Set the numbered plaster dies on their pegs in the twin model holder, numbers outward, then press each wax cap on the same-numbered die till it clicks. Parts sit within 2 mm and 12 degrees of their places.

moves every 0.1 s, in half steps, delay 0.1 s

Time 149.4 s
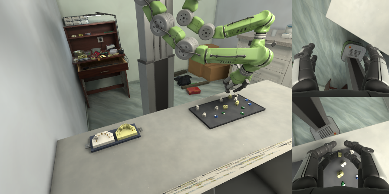C530 R609609446494585553599500511018t518483647i518517647m482517647r482483646e547553455 L666595502500600500434500425126t518574647i518426647m482426647r482574647e597548534

hold
R496498499
hold
R494498500
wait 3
R497510500
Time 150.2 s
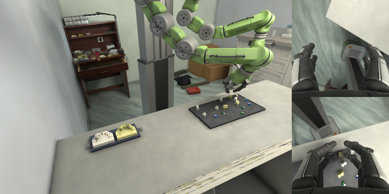C530 R608609446494585553599500511018t518483647i518517647m482517647r482483646e547553455 L666595502500600500434500425126t518574647i518426647m482426647r482574647e597548534

R497518500
R497522500500498500500
R497522500
R496522502
R497518500
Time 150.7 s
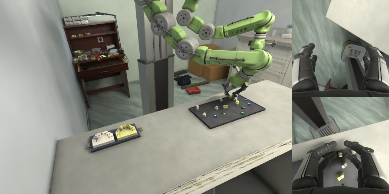C530 R608614446493585553599500512018t518483647i518517647m482517647r482483646e547553454 L666595502500600500434500425126t518574647i518426647m482426647r482574647e597548534

R497514500
R497508500
R496504502
hold
hold
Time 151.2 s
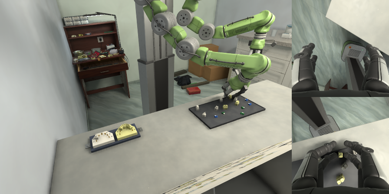C530 R608617446493585553599500512018t518483647i518517647m482517647r482483646e548553454 L666595502500600500434500425126t518574647i518426647m482426647r482574647e597548534

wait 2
Rt500505500i500495500m500495500r500504500
hold
Rt500505500i500494500m500495500r500504500
Rt500505500i500494500m500495500r500505500
Rt500505500i500494500m500495500r500505500
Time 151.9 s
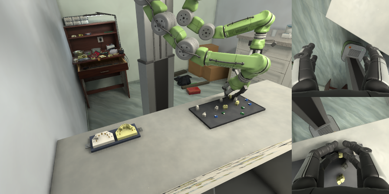C530 R608617446493585553599500512009t518488647i518513647m482513647r482486646e548553454 L666595502500600500434500425126t518574647i518426647m482426647r482574647e597548534

Rt500505500i500494500m500500499r500499500
Rt500501500i500498499m500497499r500502499
Rt500503498i500495497m500492497r500508497
R497496500t500507496i500489494m500486495r500514495
R497492500t500510495i500485492m500482492r500518492
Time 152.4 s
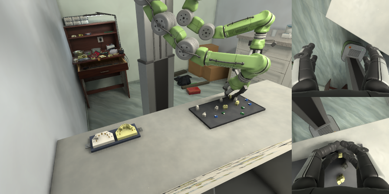C530 R608617446493585552599500512000t518493647i518507646m482512647r482487647e548553454 L666595502500600500434500425126t518574647i518426647m482426647r482574647e597548534

R497488500t500503499i500495498m500491497r500509497
R497486500t500501499i500498499m500494498r500506498
R499486501t500500499i500499499
Rr500506498
Ri500498499
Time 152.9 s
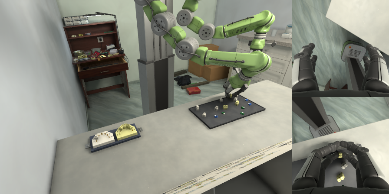C530 R608615446494585552599500512000t518493646i518506646m482512647r482487647e547553454 L666595502500600500434500425126t518574647i518426647m482426647r482574647e597548534

hold
Rt500502500i500497500
R496488502
R496470502i500497499
R486456495
R467450488
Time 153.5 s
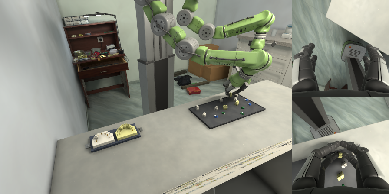C530 R608612446494585552599500512000t518493646i518506646m482511647r482487647e547553454 L666595502500600500434500425126t518574647i518426647m482426647r482574647e597548534

R447456480
R429468473500502500500
R417478468
R400482463501502501500
R384486456501502501500
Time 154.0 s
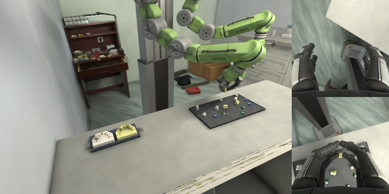C530 R595603440495585552599499511000t518493646i518506646m482511647r482487647e537550455 L666595502500600500434500425126t518574647i518426647m482426647r482574647e597548534

R373490451501502501500
R372494449500502503500
R370496448500502503500
R369496449500502503500
R369498449
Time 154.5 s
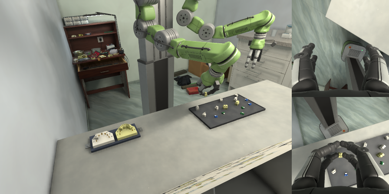C530 R564600427497585552600499508000t518493646i518506646m482511647r482487647e521540456 L666595502500600500434500425126t518574647i518426647m482426647r482574647e597548533

R369498449500502503500
R367500448
R369500449501502501500
R370500448
R370500448499502501500
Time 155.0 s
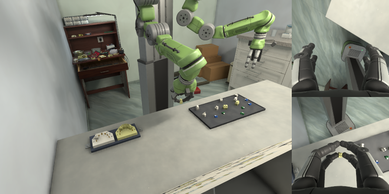C530 R531599413498585553600499505000t518493646i518506646m482511647r482487647e510533453 L666595502500600500434500425126t518574647i518426647m482426647r482574647e597548533

R369502446e464496460
R369502449499502501500
R369502449500502503500
R370502448500502503500
R370506448499502501500
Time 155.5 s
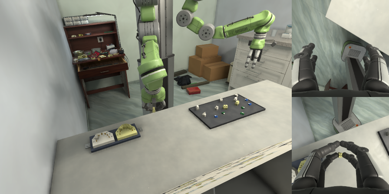C530 R498600400499585553600499502000t518493646i518506646m482511647r482487647e500530442 L666595502500600500434500425126t518574647i518426647m482426647r482574647e597549533

R372508449
R383510455497502503500
R404512461
R431516473
R460518487
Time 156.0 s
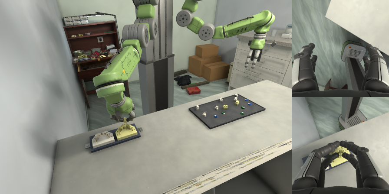C530 R470602388500584554600500500000t518493646i518506646m482511647r482487647e487529426 L665595501500600500434500425126t518574647i518426647m482426647r482574647e597549533

R483514495
hold
R499500501
R500500503
hold
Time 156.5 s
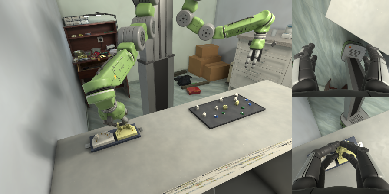C530 R463605384500585553600500500000t518493646i518506646m482511647r482487647e484531423 L665595501500600500434500425126t518574647i518426647m482426647r482574647e597549533

hold
hold
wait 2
R503498506
hold
hold
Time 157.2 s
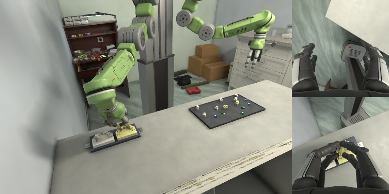C530 R463606385500585553600501500000t518493646i518506646m482511647r482487647e484531423 L665595501500600500434500425126t518574647i518426647m482426647r482574647e597549533

R501496501
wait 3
R500506503
R500514503
R500518503
R502518504
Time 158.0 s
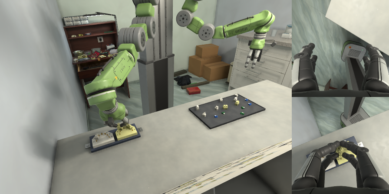C530 R463607385499585553600501500000t518493646i518506646m482511647r482487647e484532423 L665595501500600500434500425126t518574647i518426647m482426647r482574647e597549533

R502514504
R500510506
R500508506
R500508506
R500508503
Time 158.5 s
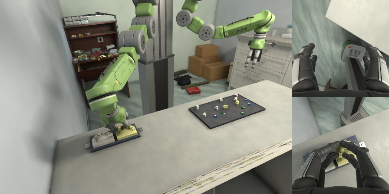C530 R463611385499585553600501500000t518493646i518506646m482511647r482487647e484535423 L665595501500600500434500425126t518574647i518426647m482426647r482574647e597549533

R501508501
R500506503
R500502503
hold
hold
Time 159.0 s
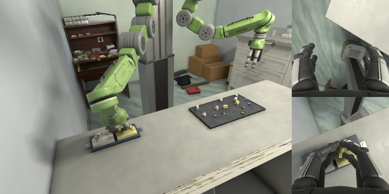C530 R463613385499585553600501500000t518493646i518506646m482512647r482487647e484536423 L665595501500600500434500425126t518574647i518426647m482426647r482574647e597549533

hold
Rt500501499i500499499m500495498r500505498
Rt500497500i500504500m500499499r500502499
Rt500492501i500509501m500504500r500497500
Rt500491501i500510501m500505500r500496500
Rm500505500
hold
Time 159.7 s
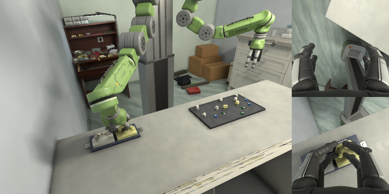C530 R463613385500585553600501500013t518485647i518514646m482515647r482484647e484536423 L665595501500600500434500425126t518574647i518426647m482426647r482574647e597549533

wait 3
Rm500499500
hold
hold
R500482503e503508506 Le501498499
R503466503
R513458507
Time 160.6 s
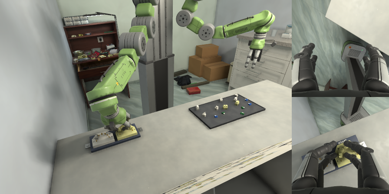C530 R463611385499585553600501500017t518483647i518517647m482517647r482483647e484536423 L665595501500600500434500425126t518574647i518426647m482426647r482574647e597549533

R527460512
R557468524499506499500
R588476532497514500500
R611486543494520500500
R623488545494520500500e548504565 Le501502499
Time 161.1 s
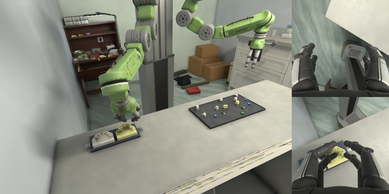C530 R477603390502586550600501494017t518483647i518517647m482517647r482483647e490535431 L665595501500600500434500425126t518574647i518426647m482426647r482574647e597548533

R627492547496520499500e545498563 Le501504499
R627494547494520500500
R627498547494518500500
R628498545494514500500
R627498544496512499500
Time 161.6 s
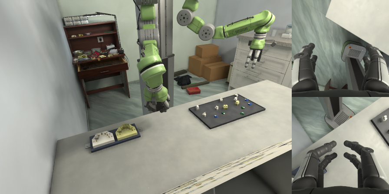C530 R510601401509590544598501478017t518483647i518517647m482517647r482483647e501538449 L666595502500600500434500425126t518574647i518426647m482426647r482574647e597549533

R626500545496512499500
R627500547494512500500
R627500547494512500500
R627500547494512500500
R628502545494514500500
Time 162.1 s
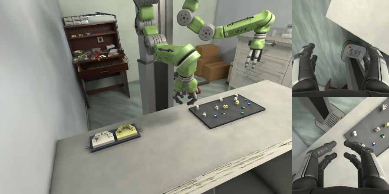C530 R542601413511592538595501469017t518483647i518517647m482517647r482483647e509547461 L666595502500600500434500425126t518574647i518426647m482426647r482574647e597549533

R628502545494516500500
R627502544494518500500
R627502544494520500500
R626502545494524500500
R627504547494526500500
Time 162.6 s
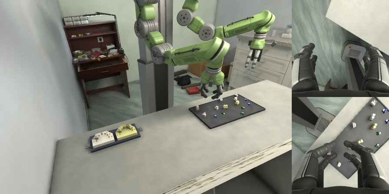C530 R575602424514594531589501455017t518483647i518517647m482517647r482483647e517559463 L666595501500600500434500425126t518574647i518426647m482426647r482574647e597549533

R626506545494528500500
R624508544494530500500
R617512543494532500500
R598518536494526500500
R576522528497520500500
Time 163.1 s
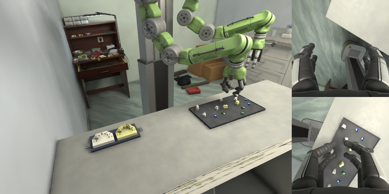C530 R607605435518596522575501434017t518483647i518517647m482517647r482483647e531562463 L666595502500600500434500425126t518574647i518426647m482426647r482574647e597549533

R544524515499512499500
R520522508
R503514503
hold
hold
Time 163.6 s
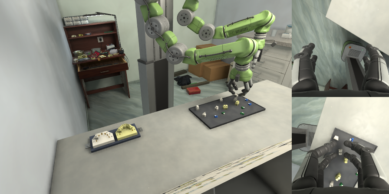C530 R615610438519596519571500429017t518483647i518517647m482517647r482483647e536561464 L666595502500600500434500425126t518574647i518426647m482426647r482574647e597549533

hold
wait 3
R496500499
hold
hold
R497498500
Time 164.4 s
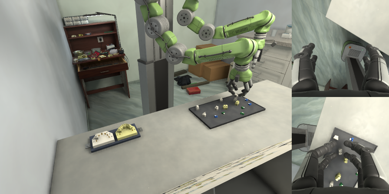C530 R615610438520596519571500429017t518483647i518517647m482517647r482483647e536561464 L666595502500600500434500425126t518574647i518426647m482426647r482574647e597549533

hold
R497500500e504512498 Le504508498
R497508500
R497518500
R499520501
R496524502
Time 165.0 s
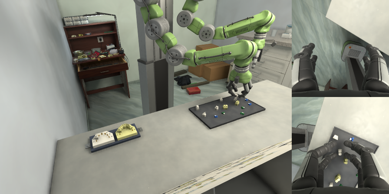C530 R615613438520596520571500429017t518483647i518517647m482517647r482483647e536563463 L666595502500600500434500425126t518574647i518426647m482426647r482574647e597550533

R496520502
R497518500
R497514500
R497510500
hold
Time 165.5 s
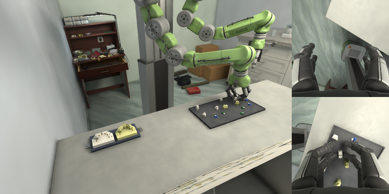C530 R615618438519596520571500429017t518483647i518517647m482517647r482483647e536564464 L666595502500600500434500425126t518574647i518426647m482426647r482574647e597550533

hold
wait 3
Rt500506500i500495500m500495500r500506500
hold
Rt500506500i500495500m500494500r500506500
Rt500506500i500495500m500494500r500506500
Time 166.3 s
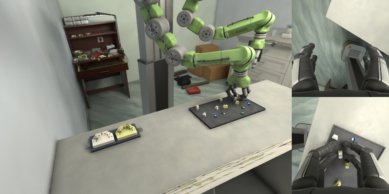C530 R615618438520596519571500429010t518487647i518514647m482514647r482486647e536564464 L666595502500600500434500425126t518574647i518426647m482426647r482574647e597550533

Rt500505500i500495500m500499499r500501499
Rt500506500i500495500
R499498501i500495500m500500499
R499492501t500502499i500497499m500494498r500506498
R499486501t500505497i500492496m500489496r500512496
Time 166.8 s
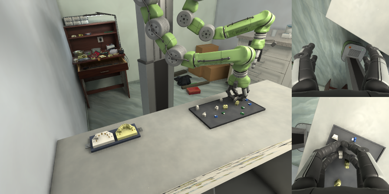C530 R615618438520596519571500429000t518494647i518508647m482514647r482487647e536564464 L666595502500600500434500425126t518574647i518426647m482426647r482574647e597550533

R497484500t500503498i500496497m500492498r500508498
R497488500
R497494500
hold
hold
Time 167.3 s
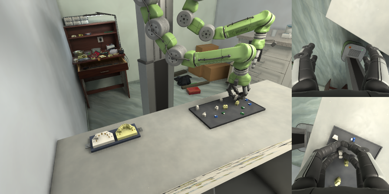C530 R615615438520596519571500429000t518495646i518508646m482512647r482488647e536563464 L666595502500600500434500425126t518574647i518426647m482426647r482574647e597550533

R496480502
R494460500
R479448493500498500500
R456450485500494500500
R419460472500486500500
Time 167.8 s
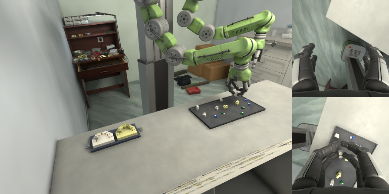C530 R612608437520596519571500430000t518495646i518508646m482512647r482488647e535563463 L666595502500600500434500425126t518574647i518426647m482426647r482574647e597550533

R392470460500476500500
R373480453501470501500
R370486454501470501500
R367492454501474501500
R367494454499476501500
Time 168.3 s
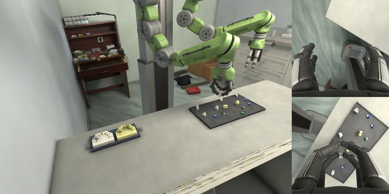C530 R587602427516596523583499445000t518495646i518508646m482512647r482488647e523564463 L666595502500600500434500425126t518574647i518426647m482426647r482574647e597550533

R367496454499478501500t500502498
R367496454500480503500
R367498454500482503500
R367498454500486503500t500502499
R365498454500488503500
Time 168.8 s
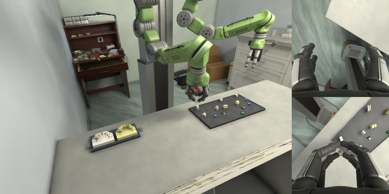C530 R554600415512596525592499461000t518495646i518508646m482512647r482488647e511557466 L666595502500600500434500425126t518574647i518426647m482426647r482574647e597550533

R365498454500488503500
R366500455499488501500
R367500454499490501500
R367500454500490503500
R365500454500488503500
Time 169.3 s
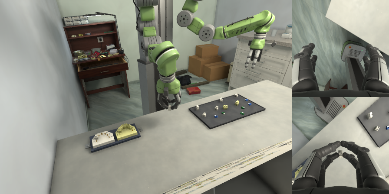C530 R520600402510596526595498470000t518494646i518507646m482512647r482488647e504549462 L666595502500600500434500425126t518574647i518426647m482426647r482574647e597550533

R366500455500484500500
R365502454499482501500
R365502454499480501500
R367502454500478503500
R367502454499474501500
